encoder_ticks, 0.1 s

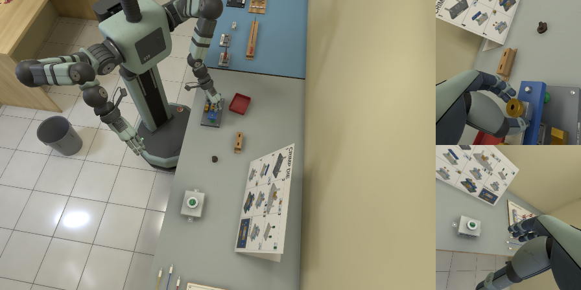R joints 164 57 43 105 71 -14 -47, 478 -346 385, 0 0 -100, 100 0 0, 81, tips 13 -10 103, 18 89 104, 3 90 105, -11 90 102. L joints 127 -1 35 129 40 31 23, 425 82 100, -2 0 -100, -100 3 2, 35, tips 12 -15 105, 20 -63 105, 6 -62 105, -9 -34 55. Torso joints 754. Base. Camera 1016 -447 1241, -33 31 -89, 70 71 -1
3909,2696,2541,3242,2854,1883,1508,81,13,-10,103,18,89,104,3,90,105,-11,90,102,3495,2040,2443,3515,2502,2395,2315,35,12,-15,105,20,-63,105,6,-62,105,-9,-34,55,754,0,0,2048

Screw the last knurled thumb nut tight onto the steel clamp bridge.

3909,2696,2541,3243,2854,1884,1508,81,13,-10,103,18,89,104,3,90,105,-11,90,102,3464,1946,2521,3450,2712,2234,2680,35,13,-15,105,20,-63,105,6,-62,105,-9,-34,55,754,0,0,2048
